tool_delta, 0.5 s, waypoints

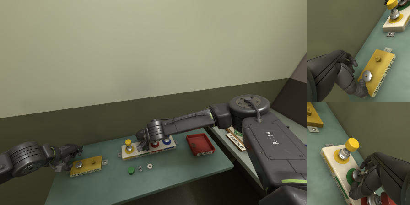R -56 517 380, 0 100 0, -62 0 79, 24, tips 14 14 91, 13 64 91, 5 37 62, -8 34 55, -18 33 49. L -330 498 287, 0 100 0, -14 0 -99, 23, tips 13 -14 90, 14 -64 92, 5 -37 62, -8 -34 55, -18 -33 50. Base. Camera 1315, 0 56 83, 100 0 0

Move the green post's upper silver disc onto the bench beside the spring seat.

R500500500500500500493t500504500i501493501m500500499r500500500l500500500 L500500500500500500501t500501500i500500500m500500499r500500500l500500500 B500500500
